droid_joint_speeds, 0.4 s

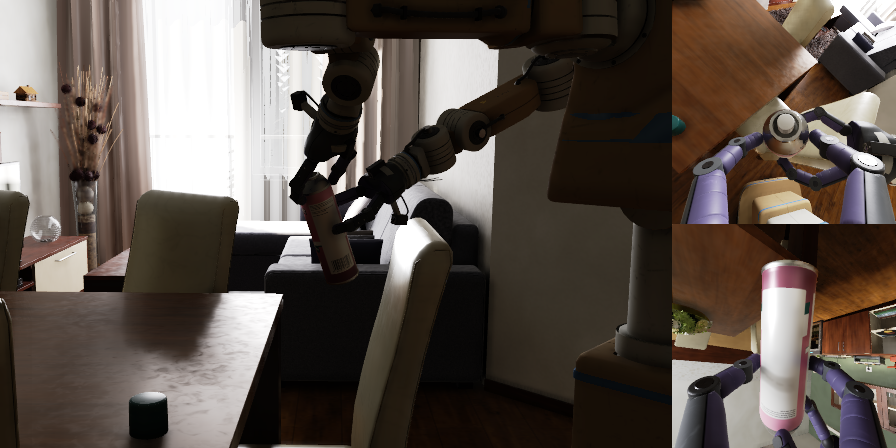R joints 84 -12 -120 62 -1 1 3, 452 225 1067, 23 84 -49, -97 23 -8, 49, tips 0 -32 145, 0 33 146. L joints 85 68 -85 131 -51 -25 -121, 444 260 1125, 63 -34 -70, -5 -92 40, 52, tips 0 37 145, 0 -32 145. Torso joints 638. Camera -361 1024 1224, 70 -70 -14, -71 -71 1

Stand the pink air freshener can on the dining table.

[0.00, 0.00, 0.00, 0.00, 0.00, 0.00, 0.00, 0.73, 0.000, 0.000, 0.000, 0.000, 0.000, 0.000, -0.10, -0.07, -0.03, -0.07, 0.12, -0.08, -0.10, 0.47, 0.000, -0.008, -0.001, 0.000, -0.001, -0.001, 0.000]
